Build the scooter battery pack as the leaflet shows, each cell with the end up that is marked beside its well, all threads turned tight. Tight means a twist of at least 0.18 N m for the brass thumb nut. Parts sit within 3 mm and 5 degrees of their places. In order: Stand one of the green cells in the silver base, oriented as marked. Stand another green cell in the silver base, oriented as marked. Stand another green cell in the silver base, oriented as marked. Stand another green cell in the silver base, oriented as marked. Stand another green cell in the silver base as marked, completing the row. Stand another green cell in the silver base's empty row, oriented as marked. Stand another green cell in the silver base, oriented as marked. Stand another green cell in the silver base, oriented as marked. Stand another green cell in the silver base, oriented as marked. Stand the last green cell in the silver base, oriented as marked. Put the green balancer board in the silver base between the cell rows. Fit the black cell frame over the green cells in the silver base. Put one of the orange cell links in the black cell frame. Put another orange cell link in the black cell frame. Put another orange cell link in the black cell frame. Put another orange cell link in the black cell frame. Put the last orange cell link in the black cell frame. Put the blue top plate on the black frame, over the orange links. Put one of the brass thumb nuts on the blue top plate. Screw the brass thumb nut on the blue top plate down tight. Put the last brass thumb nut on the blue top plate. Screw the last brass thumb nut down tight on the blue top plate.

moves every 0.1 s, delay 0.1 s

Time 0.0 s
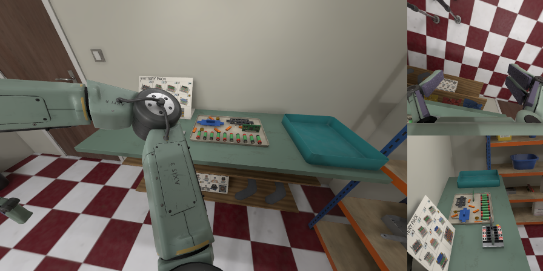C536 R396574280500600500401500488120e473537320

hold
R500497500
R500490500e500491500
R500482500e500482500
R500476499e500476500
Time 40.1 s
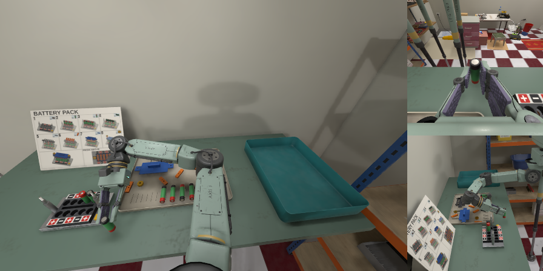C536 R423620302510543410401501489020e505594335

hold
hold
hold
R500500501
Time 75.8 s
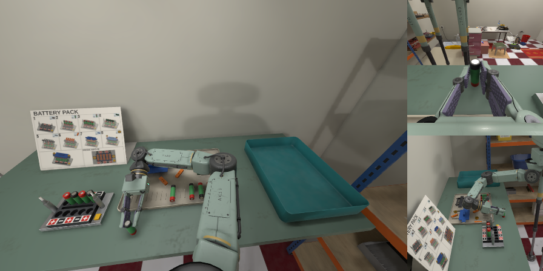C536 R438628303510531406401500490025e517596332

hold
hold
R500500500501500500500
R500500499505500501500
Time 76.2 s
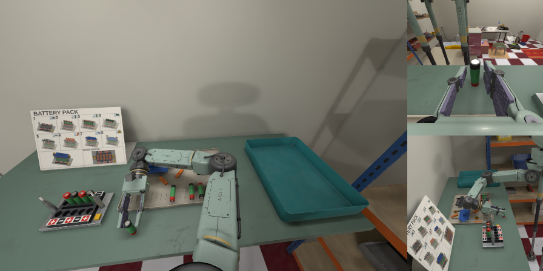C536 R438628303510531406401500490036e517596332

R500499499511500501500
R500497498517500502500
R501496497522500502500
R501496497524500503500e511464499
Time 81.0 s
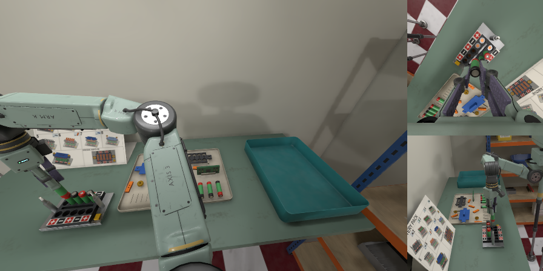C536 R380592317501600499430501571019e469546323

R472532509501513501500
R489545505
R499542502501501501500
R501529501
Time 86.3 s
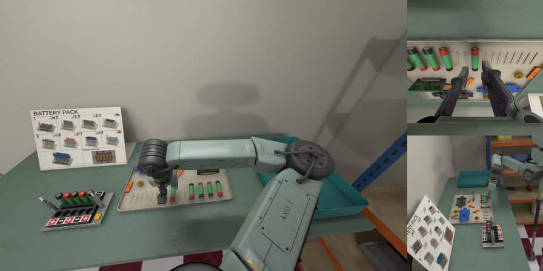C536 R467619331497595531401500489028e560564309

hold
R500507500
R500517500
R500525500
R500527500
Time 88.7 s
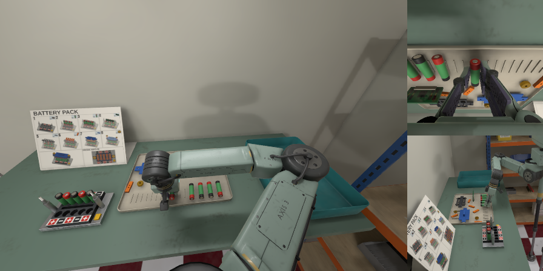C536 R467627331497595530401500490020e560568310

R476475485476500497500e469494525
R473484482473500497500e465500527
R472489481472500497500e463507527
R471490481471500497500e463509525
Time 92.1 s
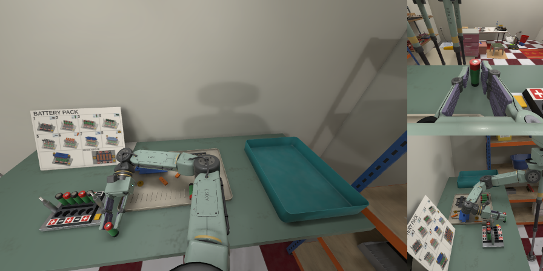C536 R423628302510531405401501490029e503600334

R500500500
hold
R500500499503500500500
R500499499508500501500
R500498498514500501500
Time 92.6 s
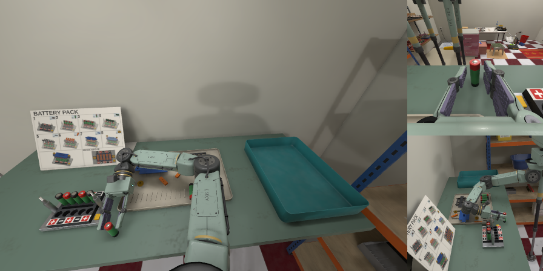C536 R423628301510532406401501490036e503599334

R501497498520500502500
R501497498523500502500e509464503
R500496498525500503500
R500496497526500503500
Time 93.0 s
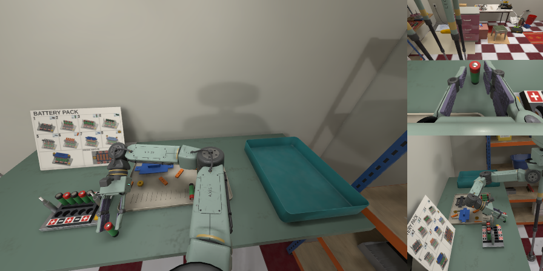C536 R423627301509555417401501490036e506589335

R500496497526500503500
R501496498525500503500
R501496498525500503500
R500496498525500503500
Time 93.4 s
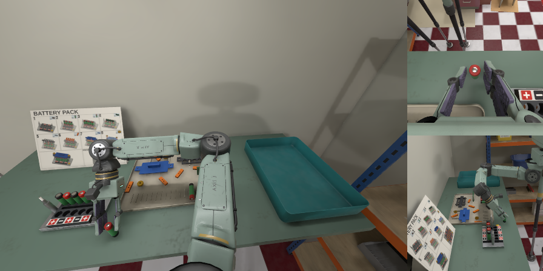C536 R423625299507582443401501490036e510574334

R500495498525500503500
R500495498525500503500
R501495498524500503500
R501496498520499502500e493481495
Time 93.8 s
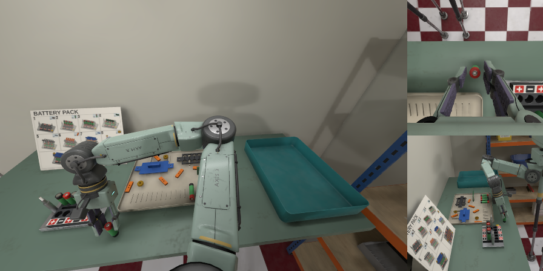C536 R423623299503597476400500490036e510558332

R500497499515499502500e492493498
R499499500509500501500
hold
R500499500501500500500
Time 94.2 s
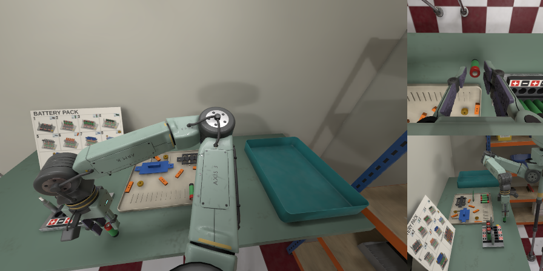C536 R423622298500600499401500489036e508552330

R500500500
hold
R500500500500500500464
hold
hold
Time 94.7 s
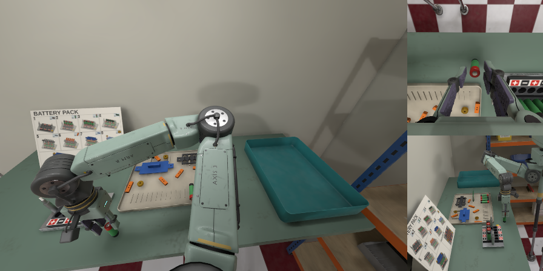C536 R423622298500600500401500489035e507552330

hold
hold
hold
hold
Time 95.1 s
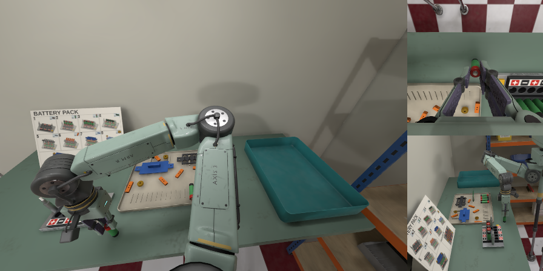C536 R423622298500600500401500489020e507551330

hold
R500494500
R500483500e501500500
R495470502500503500500e497505502
R488461506500507500500e490498500
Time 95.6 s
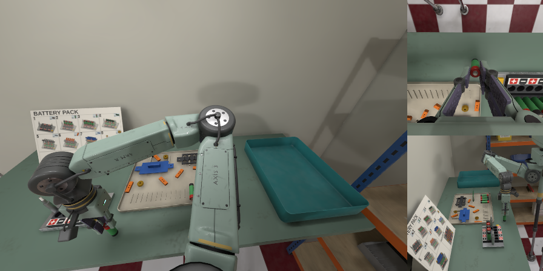C536 R423619298500600500401500489019e508551330

R478460511500511499500e482487497
R469463516500516500500e472491498
R462467520500519500500e465498500
R461472521500520500500e465494497
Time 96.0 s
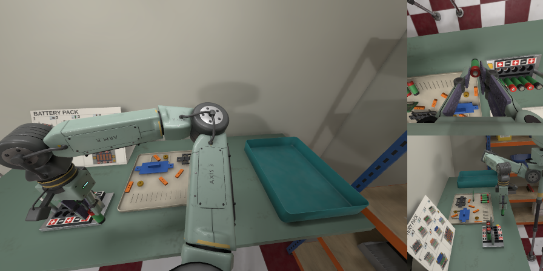C536 R415603303500600500400500505019e501549329

R461481521501520500500e467490494
R462494520501520501500
R470514516501516501500
R485535509501508501500
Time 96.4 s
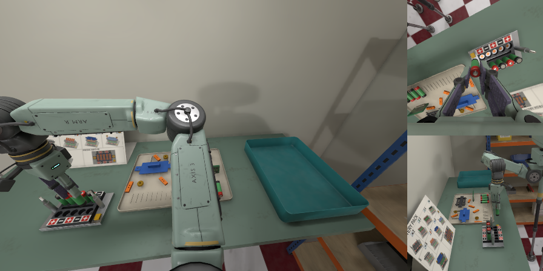C536 R399594311501600499406501533019e486547328

R496541503
R500533500
R501520500
R501510500500501500500
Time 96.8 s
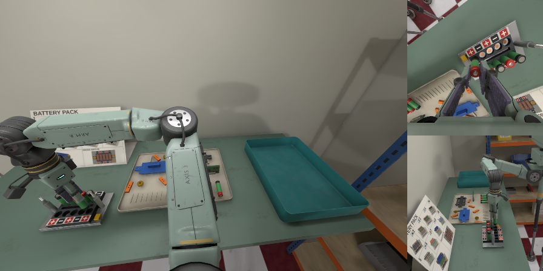C536 R395608313500600500408500540019e483552329

hold
R500500499
hold
R499501500
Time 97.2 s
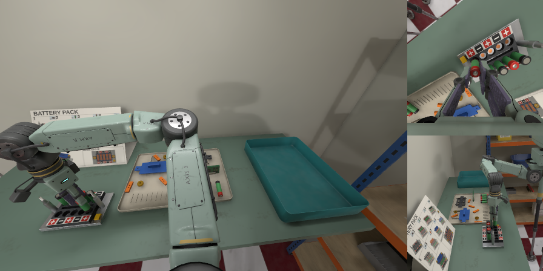C536 R395611313500600500409500541019e484553330

R499503500
R499505501
R500506500
R500506500
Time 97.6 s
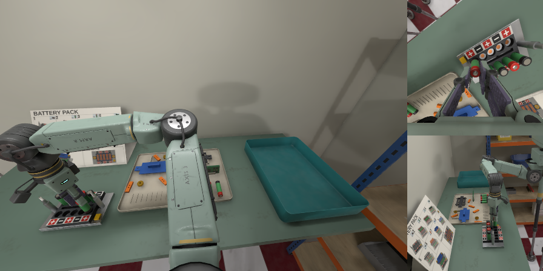C536 R395612313500600500409500541019e483554330

R500505500
R500505500
R500506500
R500506500
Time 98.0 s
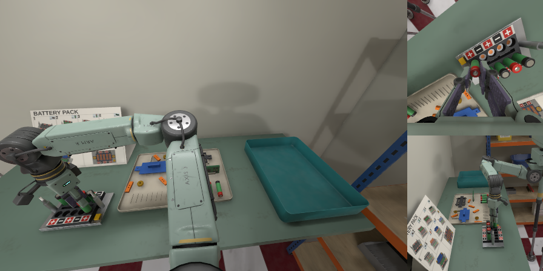C536 R395615313500600500409500541019e483555330

R500506500
R500505500
R500504500
hold
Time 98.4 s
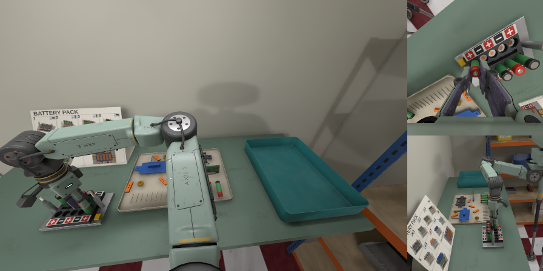C536 R395617313500600500409500541019e483556331

hold
R500500500500500500510
R500500500499500500508
hold
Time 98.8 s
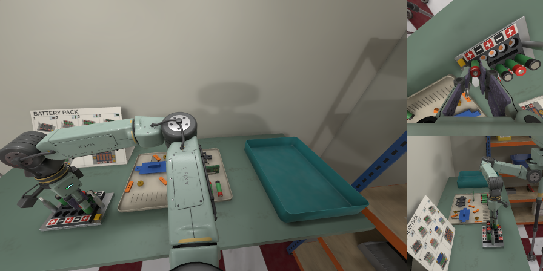C536 R395617313500600500409500541021e483556331

R500500500500500500500
R500497500
R500486500
R502473500
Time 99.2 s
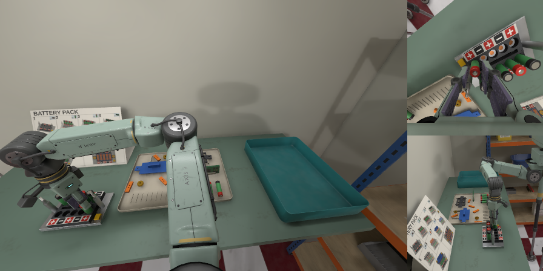C536 R395617313500600500409500541027e483556331

R507459502501499500500
R516455503501498499500
R531463506503495498500
R544479509504493498500
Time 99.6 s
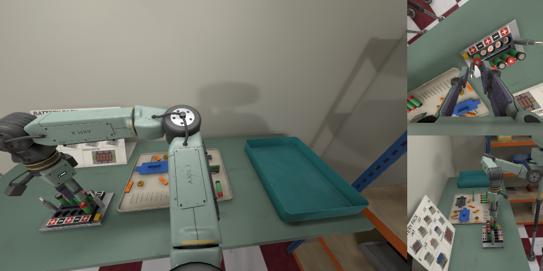C536 R398602314500600501408500540027e486549329

R551495511504493498500
R553505511504493498500
R554510511504492498500
R553511510504492498500
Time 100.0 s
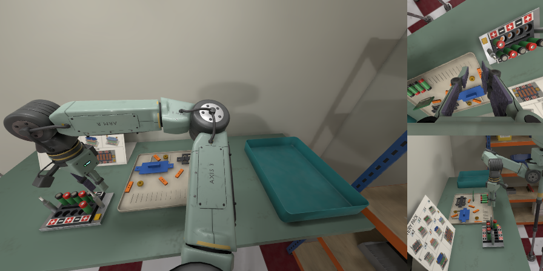C536 R418598318502600507405499530027e505547328

R554512511504492498500
R554512511504492498500
R553511511504492498500
R553511510504492498500
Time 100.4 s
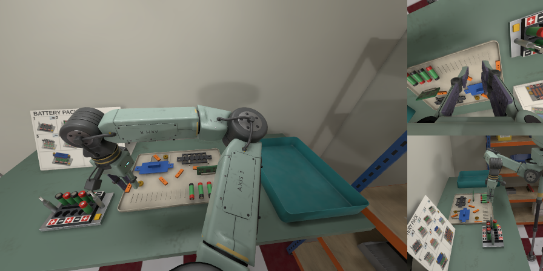C536 R440602323502599514402499518027e528551325

R554511511504492499500
R553511511505493499500
R552511510505493499500
R554512510505492499500
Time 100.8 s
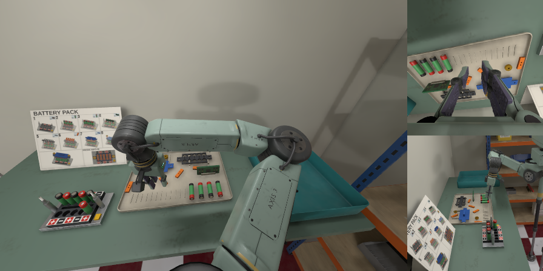C536 R462607327501598521400499507027e551559314

R554511511504492499500
R553511511504492499500
R552511510504493499500
R546513509504494500500
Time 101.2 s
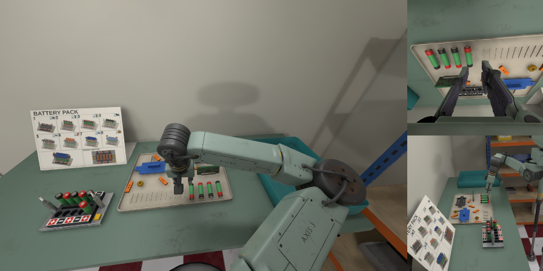C536 R485612332498596527400500495027e572571296

R528517506503496500500
R511519502
R501512500
hold
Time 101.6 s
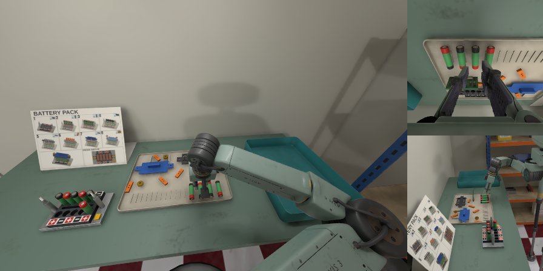C536 R498618334496595531401500489027e581581281

hold
R499510500
R499521500
R499527500
